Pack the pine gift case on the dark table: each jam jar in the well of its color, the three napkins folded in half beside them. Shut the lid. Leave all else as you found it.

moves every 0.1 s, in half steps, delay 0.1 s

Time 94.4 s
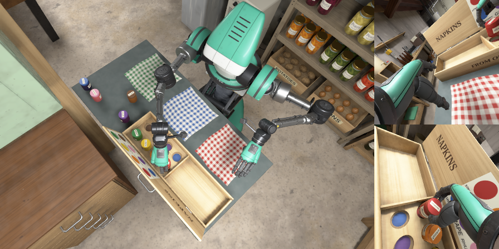C568 R482791316500600501501501400041t515517624i524575626m506572625r490543556l478542551e479765420 L570780315482594471549534580096t515512623i521394624m504394625r487393622l472396602e670761375

hold
hold
hold
hold
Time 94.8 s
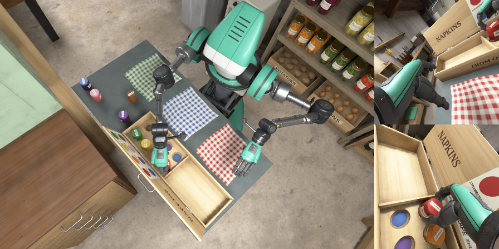C568 R482794316500600501501501400041t515517624i524574626m506572625r490543556l478542551e478767421 L570780315482594471549534580096t515512623i521394624m504394625r487393622l472396602e670761375

hold
R498504500
R498508498
R498510498
R500510500
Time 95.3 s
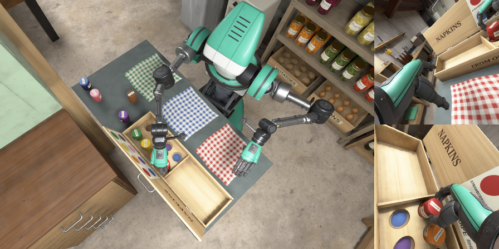C568 R482795316500600500501500400041t515517624i524574626m506572625r490543556l478542551e478768421 L570780315482594471549534580096t515512623i521394624m504394625r487393622l472396602e670761375

R500510502
R500508502
R500508500
R500510500
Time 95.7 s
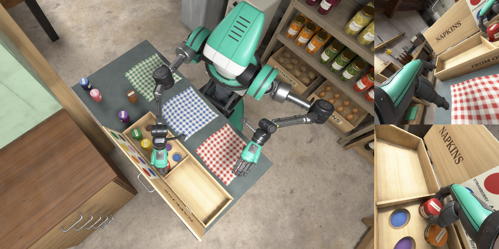C568 R481797316500600500501500400041t515517624i524574626m506572625r490543556l478542551e478769421 L570780315482594471549534580096t515512623i521394624m504394625r487393622l472396602e670761375

R500512500
R500510500
R502508502
R502506502
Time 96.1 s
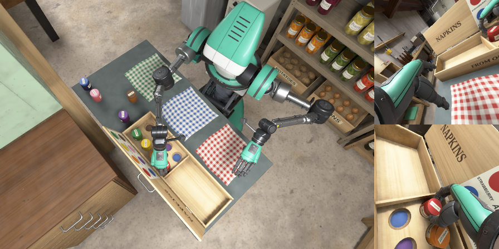C568 R481800316500600500501500400041t515517624i524574626m506572625r490543556l478542551e478770421 L570780315482594471549534580096t515512623i521394624m504394625r487393622l472396602e670761375

R500506500
R500504500
R500504500
R500504502
